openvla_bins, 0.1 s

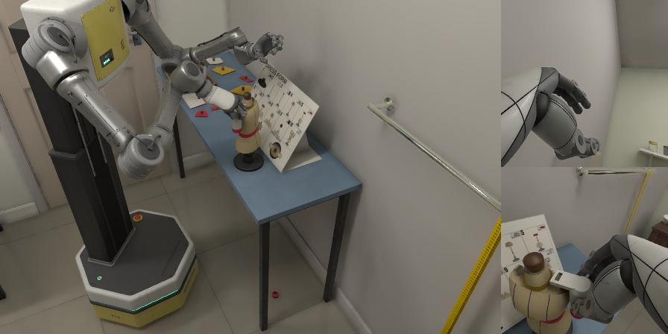R -51 -190 1536, 27 41 87, 85 31 -42, 29, tips 15 27 134, 26 72 136, 6 72 135, -11 47 60. L 70 -403 1536, 18 63 -76, -62 67 41, 48, tips 13 -18 134, 26 -82 135, 7 -83 135, -11 -44 71. Base. Camera 1916, -1 -77 -64

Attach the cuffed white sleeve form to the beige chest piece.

128 131 129 128 128 128 35 128 128 128 128 128 128 128 128 128 128 128 128 128 128 128 128 128 128 118 128 128 128 128 128 128 128 128 128 128 128 128 128 128 128
